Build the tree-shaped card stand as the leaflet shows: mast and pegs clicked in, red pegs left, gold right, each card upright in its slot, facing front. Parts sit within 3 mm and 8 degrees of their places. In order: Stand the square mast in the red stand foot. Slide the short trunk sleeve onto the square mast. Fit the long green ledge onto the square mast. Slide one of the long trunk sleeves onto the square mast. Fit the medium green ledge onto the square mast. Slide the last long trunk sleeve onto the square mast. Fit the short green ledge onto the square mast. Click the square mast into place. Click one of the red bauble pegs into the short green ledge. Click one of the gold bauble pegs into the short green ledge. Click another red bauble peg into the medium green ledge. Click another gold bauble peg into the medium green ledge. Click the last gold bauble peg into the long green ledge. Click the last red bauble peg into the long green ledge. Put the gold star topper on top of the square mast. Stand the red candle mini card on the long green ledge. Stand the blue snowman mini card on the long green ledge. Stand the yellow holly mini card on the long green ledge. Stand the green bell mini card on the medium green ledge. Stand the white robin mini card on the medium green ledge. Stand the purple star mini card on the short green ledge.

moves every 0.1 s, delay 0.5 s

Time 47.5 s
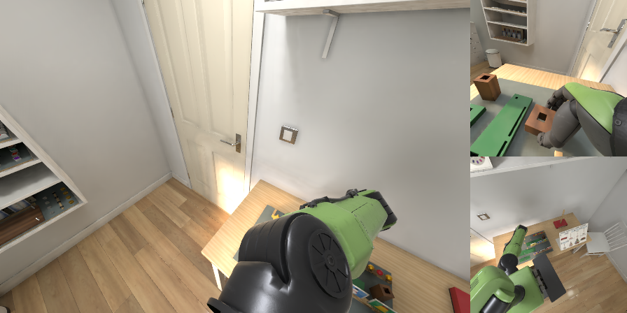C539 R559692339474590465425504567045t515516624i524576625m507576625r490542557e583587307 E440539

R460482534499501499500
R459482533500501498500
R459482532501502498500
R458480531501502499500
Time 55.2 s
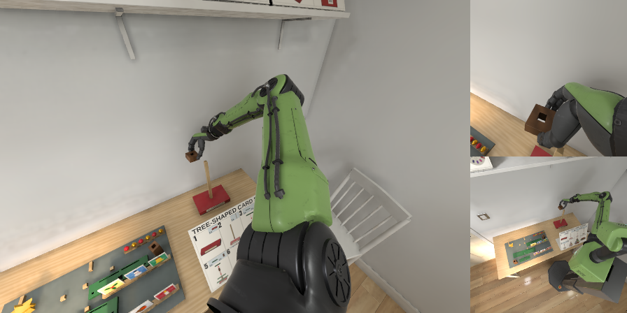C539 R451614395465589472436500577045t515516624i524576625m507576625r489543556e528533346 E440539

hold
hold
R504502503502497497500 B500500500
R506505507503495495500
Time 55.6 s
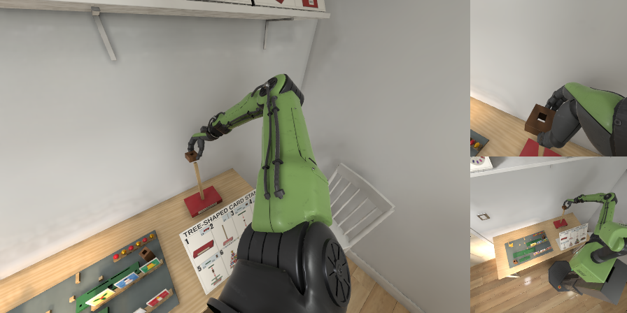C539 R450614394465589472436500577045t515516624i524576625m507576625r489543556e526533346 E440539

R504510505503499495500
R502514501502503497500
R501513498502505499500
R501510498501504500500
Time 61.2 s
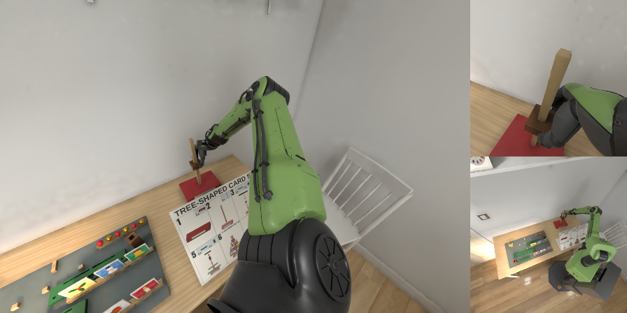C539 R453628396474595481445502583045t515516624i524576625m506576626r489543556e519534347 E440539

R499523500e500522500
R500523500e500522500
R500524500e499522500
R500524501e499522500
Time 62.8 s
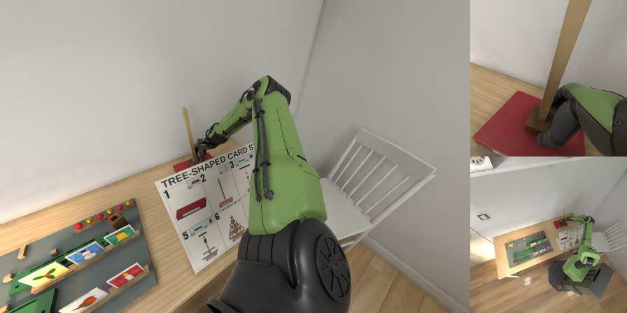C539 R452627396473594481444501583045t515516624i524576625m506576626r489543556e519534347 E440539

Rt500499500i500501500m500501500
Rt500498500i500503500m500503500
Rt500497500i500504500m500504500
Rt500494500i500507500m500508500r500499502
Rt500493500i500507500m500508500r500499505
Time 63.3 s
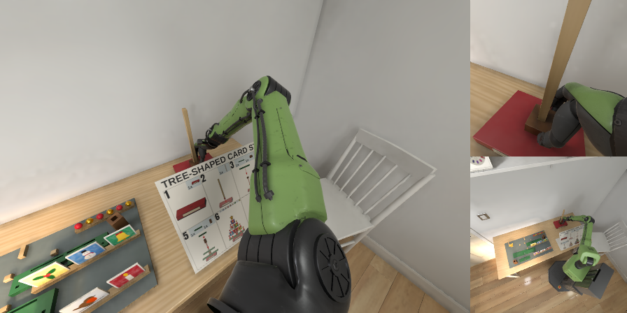C539 R452627396473594481444501583046t515515624i523576625m506576626r489543556e519534347 E440539

Rt500495500r501497506
Ri500503500r501498506
Rr501499505
Rr500500504
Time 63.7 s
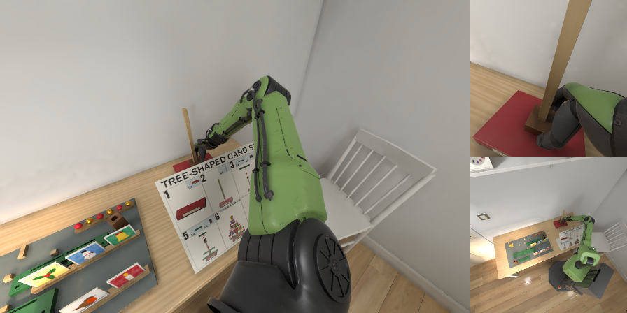C539 R452627396473594481444501583054t515512624i524581625m506581626r489543556e519534347 E440539

hold
hold
hold
Rt500501500
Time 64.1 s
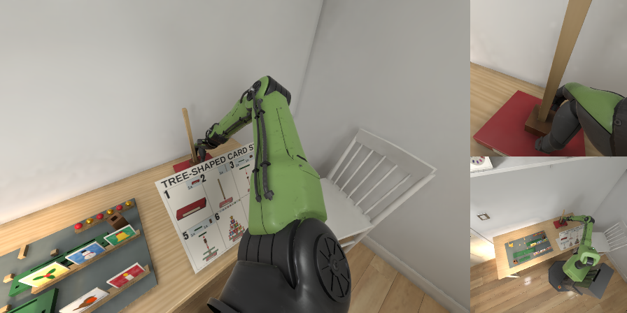C539 R452627396473594481444501583065t515507624i524586625m506587626r490540564e519534347 E440539

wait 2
R505492503498498503500
R511484507497496505500
R515478511496494506500
R517474512494493506500
R518473509494490505500
R520475504496487504500
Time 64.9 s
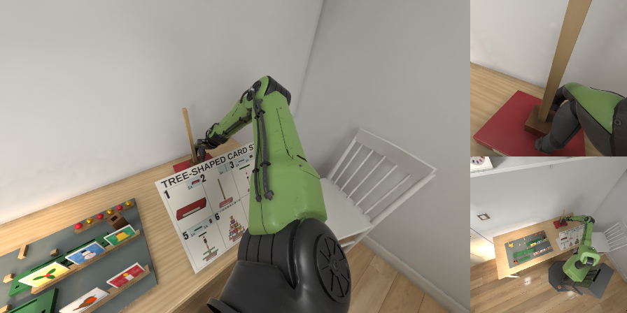C539 R453627396473594480444501583065t515507624i524586625m506587626r490540566e521535347 E440539

R520477498498485504500
R519480493499483504500
R517482490500482505500
R515484488501482505500
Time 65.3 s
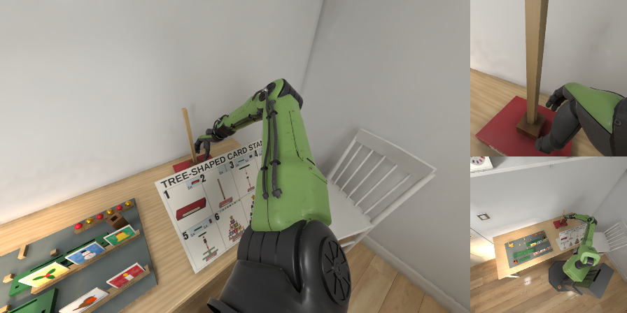C539 R459616400467590471436502577064t515507624i524586625m506587626r490540566e529537347 E440539

R513486486502482505500
R510487484502482505500
R507488482502482505500
R505488480502482504500
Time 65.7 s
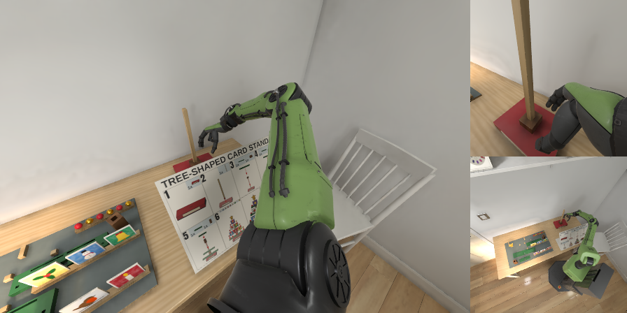C539 R467607399470587461420499560064t515507624i524586625m506587626r490540566e535539346 E440539

R502487479502481504500
R497486477502481503500
R492487473502481502500
R487487470501482501500
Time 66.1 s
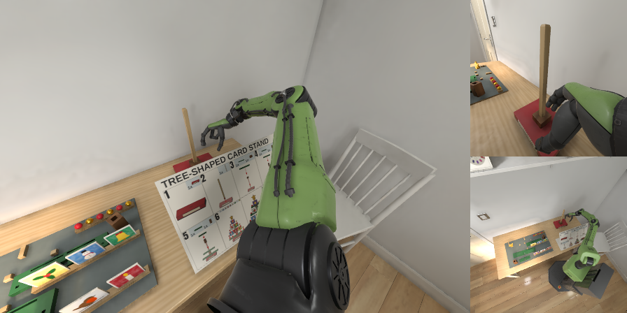C539 R473601393474586457407491537064t515507624i524586625m506587626r490540566e537539346 E440539

R481487467502482500500
R477488465503482499500
R473489462505482499500
R472489460506482499500
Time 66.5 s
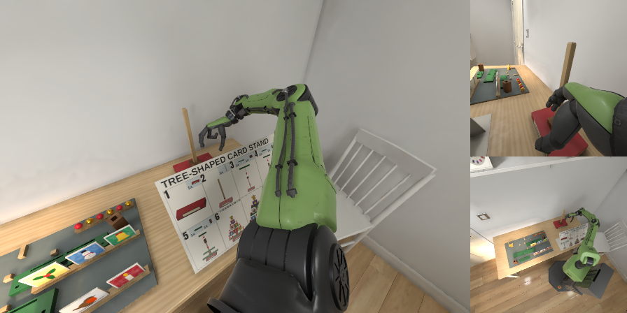C539 R473596383482587454402485509064t515507624i524586625m506587626r490540566e536536345 E440539

R475490459507483500500
R479490461507483501500
R487489465506483502500
R494489470504484502500
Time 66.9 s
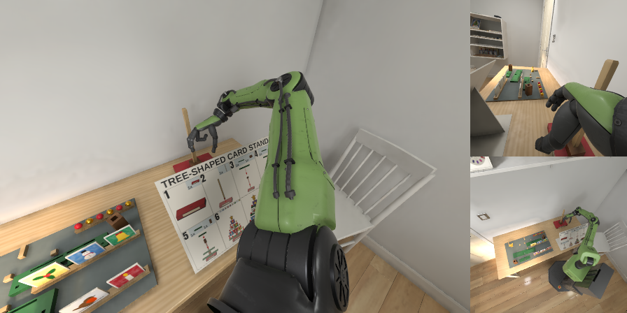C539 R465590369495589454403485481064t515507624i524586625m506587626r490540566e529527344 E440539

R499493482502490502500
hold
hold
hold
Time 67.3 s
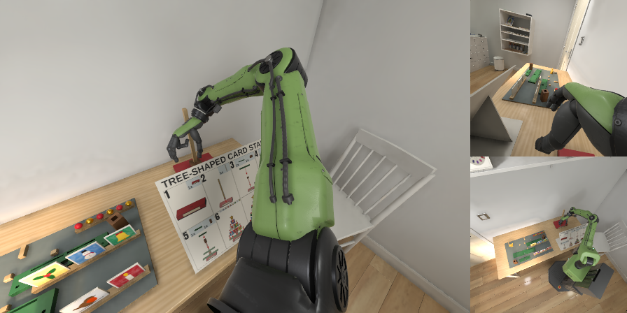C539 R455586353506593464411489455064t515507624i524586625m506587626r490540566e522516340 E440539

B500500501
B502500507
B504500519
B507500532
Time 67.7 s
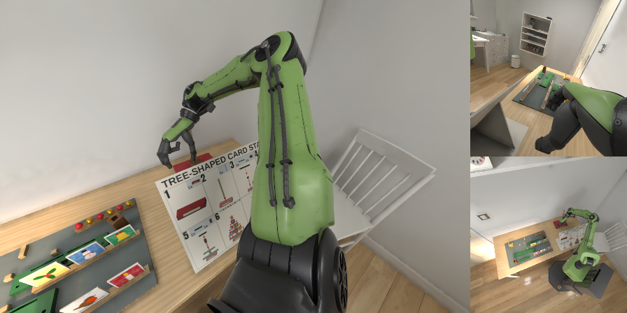C539 R454584347508594468418489444064t515507624i524586625m506587626r490540566e521514339 E440539

B510500545
R498500499 B512501556
B514501565
B516501570
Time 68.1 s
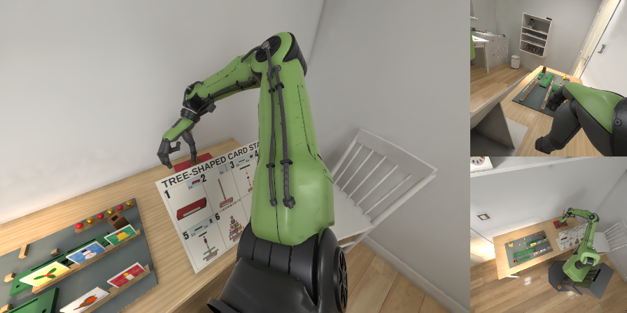C539 R454584347508594468418488444064t515507624i524586625m506587626r490540566e519514339 E440539

R499500499 B517501573
B517501575
B516501574
B515501570
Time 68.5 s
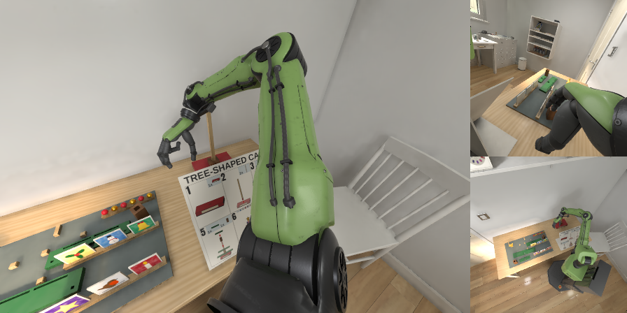C539 R454584346508594468418488445064t515507624i524586625m506587626r490540566e517514340 E440539

B514501564
B512501555
B510501544
B508500532
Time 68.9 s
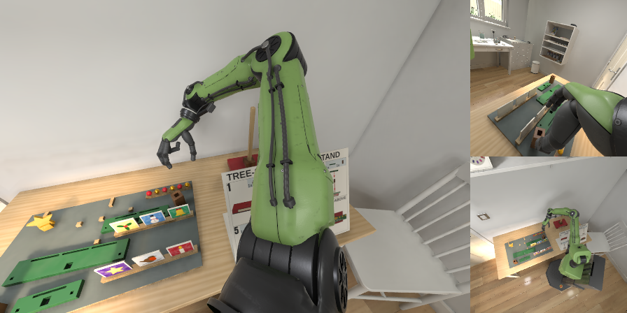C539 R454584346508594468418488445064t515507624i524586625m506587626r490540566e517514339 E440539

B505500519
B501500509
R502500501 B500500511
B500500524
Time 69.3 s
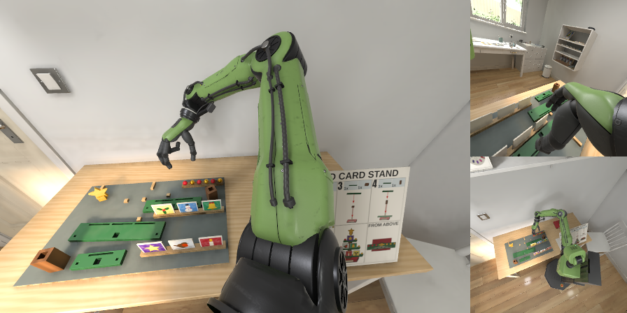C539 R454584346509594468418489445064t515507624i524586625m506587626r490540566e519514339 E440539

R499500500 B501500540
R497500499 B502500552
B502500562
B502500569
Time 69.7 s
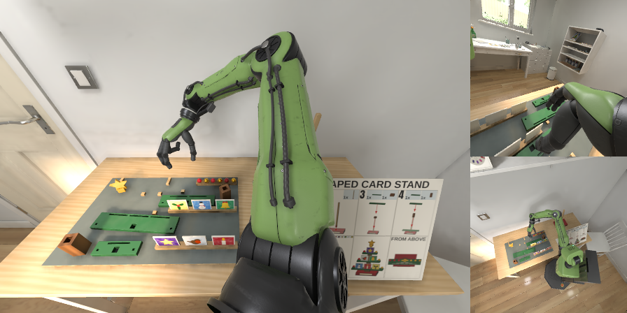C539 R454584346508594468418489445064t515507624i524586625m506587626r490540566e521514339 E440539

B502500573
R499500499 B503500572
B502500568
B502500561
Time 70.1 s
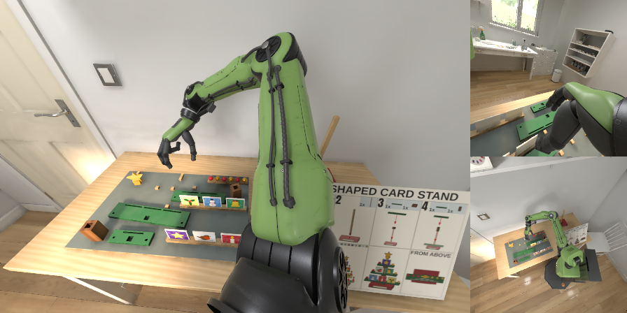C539 R454584346508594468418488445064t515507624i524586625m506587626r490540566e518514339 E440539

B502500551
B501500539
B500500524
R502500500
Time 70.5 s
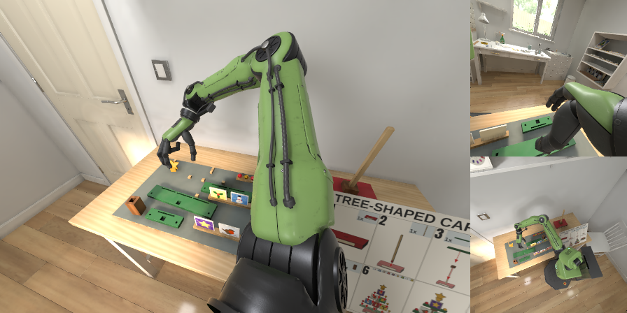C539 R454584346508594468418488445064t515507624i524586625m506587626r490540566e518514339 E440539

R502499501
hold
R500500500
hold
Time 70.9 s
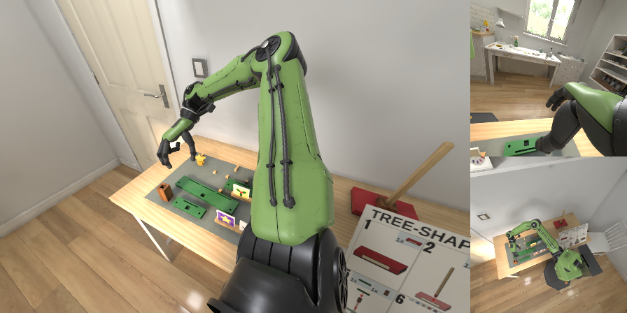C539 R454584346509594468418489445064t515507624i524586625m506587626r490540566e521514339 E440539

hold
hold
R500503500
R500509500e500509500
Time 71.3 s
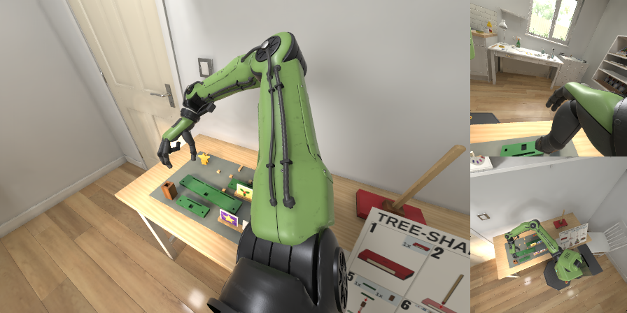C539 R454584347508594468418488445064t515507624i524586625m506587626r490540566e521514339 E440539

R500518500e500518500
R500523500e500523500
R500525500e500523501
R500523499e500522500
R500518499e500520499
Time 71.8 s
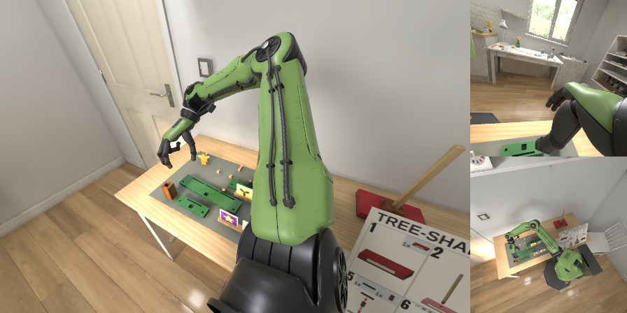C539 R454585347508594468418488445064t515507624i524586625m506587626r490540566e521515339 E440539

R500510500e501514499
Re500506499
hold
hold
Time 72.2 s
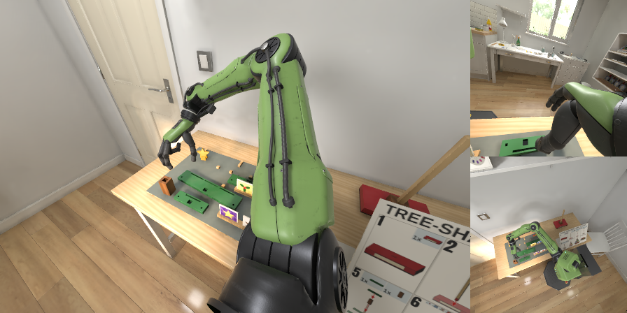C539 R454586347508594468418488445064t515507624i524586625m506587626r490540566e521516339 E440539

hold
hold
R505506508503492500500t500497500i500503500m500503500
R510510517505485501500
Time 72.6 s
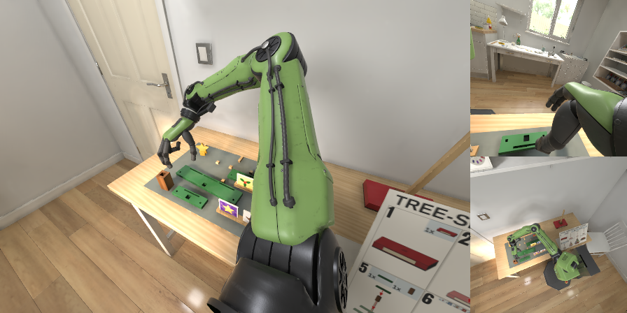C539 R454584347508594468418488445064t515507624i524586625m506587626r490540566e521514339 E440539

R511512521505482502500t500497500
R511510520504481502500
R511509518504480502500
R508507515503482502500
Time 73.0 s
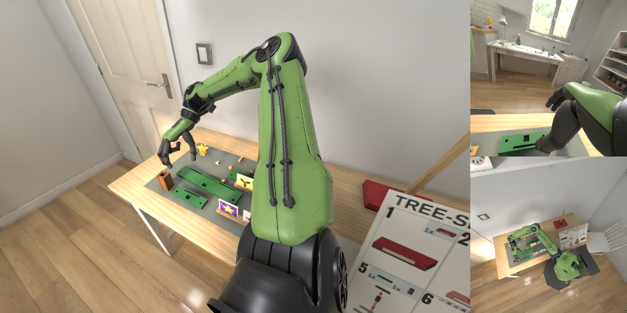C539 R455585348510595470420489441065t515507624i524587625m506587626r490540566e519514339 E440539

R504504509501489501500
hold
R500500500
hold
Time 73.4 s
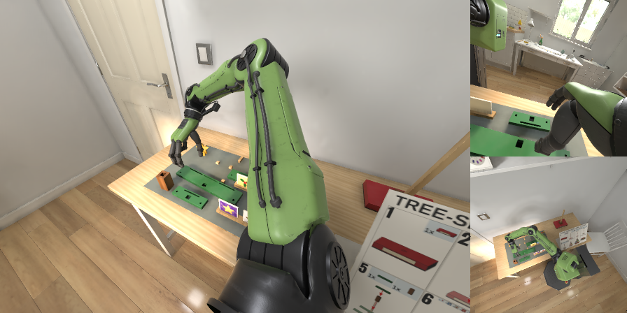C539 R461589357513597479440491420070t515504624i524589625m506590626r490540566e510517341 E440539

hold
hold
hold
hold
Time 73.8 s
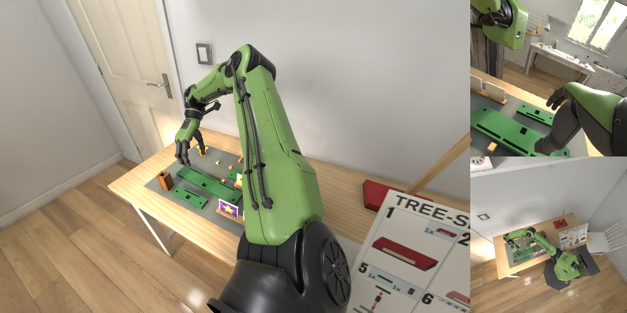C539 R462591359514597482449491415070t515504624i524589625m506590626r490540566e506519341 E440539

R499501501
Re499501500
R500499500500500500500e499497501
hold
R501513499501500499500
R501534501501501497500
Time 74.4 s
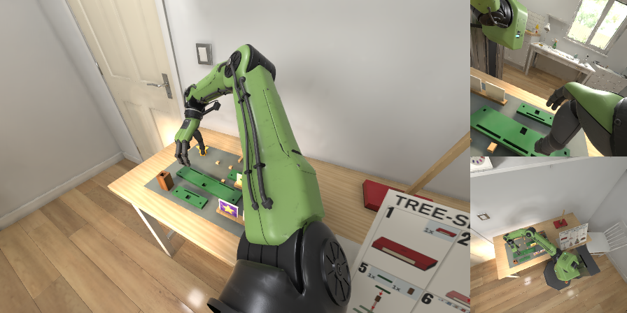C539 R462590360514597482448492415070t515504624i524589625m506590626r490540566e506518341 E440539

R503545501501501496500
R505544498
R505536496502500499500
R504527496
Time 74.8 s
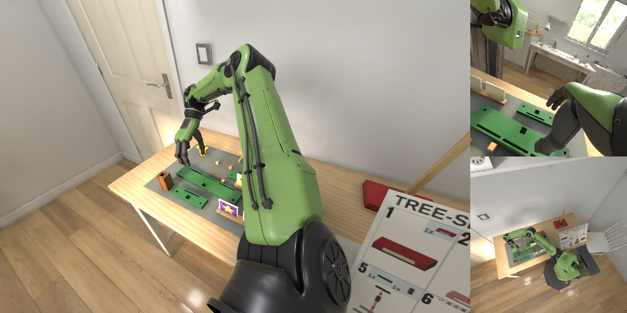C539 R462592360515597482448492415070t515504624i524589625m506590626r490540566e506520342 E440539

R503521497
R502515498501500500500
R501509498
R500504499
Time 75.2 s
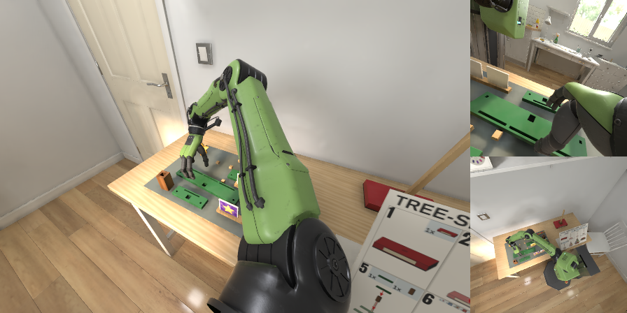C539 R464610359518597484447496415070t515504624i524589625m506590626r490540566e503526344 E440539

hold
hold
hold
hold
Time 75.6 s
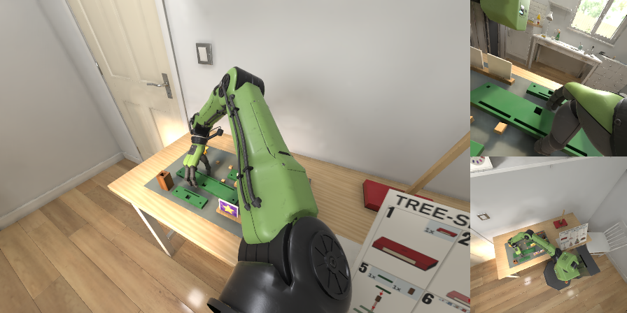C539 R465617358519597485447497415070t515504624i524589625m506590626r490540566e502529345 E440539

R500502500
R500503500501500500500
R499503499
hold
R500500500
Rm500501500
hold
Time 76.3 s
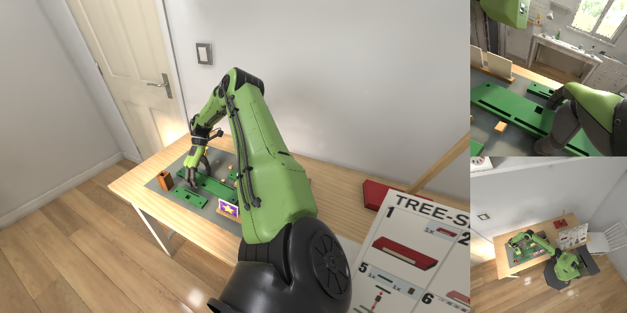C539 R465618358519597486447498415070t515504624i524589625m506590626r490540566e502529345 E440539

hold
hold
Rt500504500i500496500m500496500
Rt500505500i500495500m500495500
